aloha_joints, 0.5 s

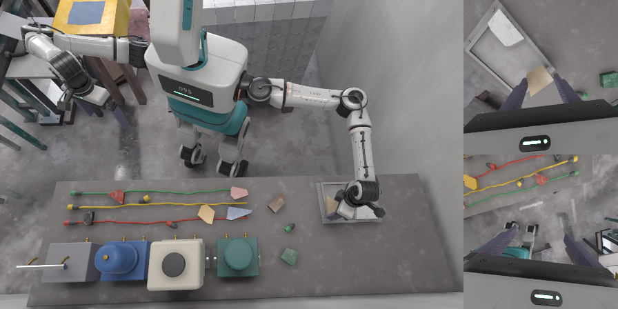R joints 125 53 -85 115 -55 109 -111, 330 -219 325, 0 0 -100, 0 -100 0, 128. L joints 75 106 -82 87 95 -84 62, 263 659 86, 0 -1 -100, 99 -16 0, 70. Torso joints 381. Camera 621 348 1120, -37 -13 -92, -37 93 2
[1.302, 1.847, -1.425, 1.513, 1.658, -1.467, 1.076, 0.55, 2.190, 0.920, -1.491, 2.006, -0.962, 1.903, -1.934, 1.00, 0.381]

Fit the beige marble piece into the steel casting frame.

[1.268, 1.822, -1.495, 1.417, 1.678, -1.370, 1.041, 0.47, 2.190, 0.920, -1.491, 2.007, -0.962, 1.904, -1.934, 1.00, 0.381]
